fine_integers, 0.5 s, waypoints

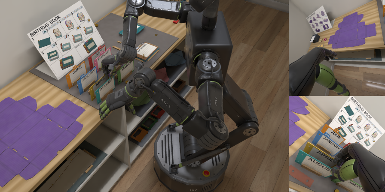R 493 0 942, 9 -6 -99, 82 -56 11, 15, tips 15 32 125, 21 62 125, 4 62 126, -12 62 121, -28 64 109. L 402 391 1098, 0 -1 -100, -100 0 0, 96, tips 15 12 123, 21 -106 124, 4 -106 125, -13 -107 122, -28 -104 102. Base. Camera 274 1145 1990, 2 -69 -73, -100 -2 -2
49328,19,94164,26908,14289,835,1481,1502,3217,12468,2057,6229,12530,379,6169,12567,-1219,6208,12134,-2797,6447,10922,40221,39119,109775,22227,-22149,77,9600,1508,1198,12309,2108,-10566,12424,399,-10619,12530,-1253,-10690,12154,-2813,-10438,10222,0,0,0

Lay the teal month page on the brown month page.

49185,-34,90110,26906,14294,820,1534,1501,3227,12468,2066,6242,12526,377,6164,12570,-1221,6204,12136,-2792,6452,10920,40251,39083,109766,22203,-22203,-41,9600,1508,1198,12309,2108,-10565,12424,399,-10619,12530,-1253,-10690,12154,-2813,-10438,10222,-1,24,0
